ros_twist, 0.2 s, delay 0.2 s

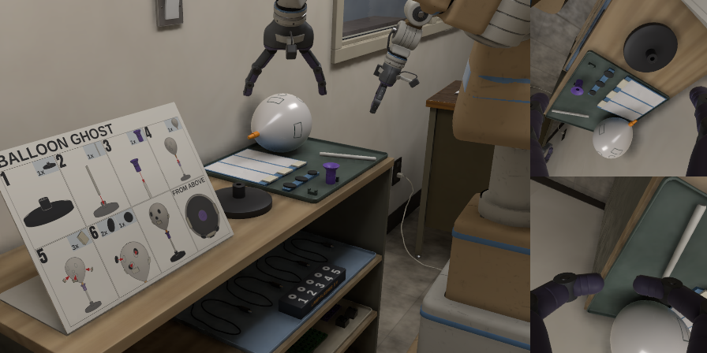R 474 -445 118, 33 10 -94, -31 95 0, 24, tips 0 -20 130, 0 20 130. L 431 149 302, 20 -28 -94, 82 58 0, 126, tips 0 75 146, 0 -74 147. Base. Camera -134 1163 560, 48 -80 -36, -86 -52 0

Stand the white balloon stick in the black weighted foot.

right_twist: {linear: {x: -0.002, y: 0.006, z: 0.004}, angular: {x: -0.01, y: 0.00, z: 0.00}}
right_gripper: {position: 0.024}
right_thumb: {thumb_x: 0.000, thumb_y: 0.000, thumb_z: 0.000}
right_index: {index_x: 0.000, index_y: 0.000, index_z: 0.000}
left_twist: {linear: {x: -0.002, y: 0.007, z: 0.000}, angular: {x: 0.00, y: 0.00, z: 0.00}}
left_gripper: {position: 0.126}
left_thumb: {thumb_x: 0.000, thumb_y: 0.000, thumb_z: 0.000}
left_index: {index_x: 0.000, index_y: 0.000, index_z: 0.000}
cmd_vel: {linear: {x: 0.058, y: 0.224}, angular: {z: -0.11}}
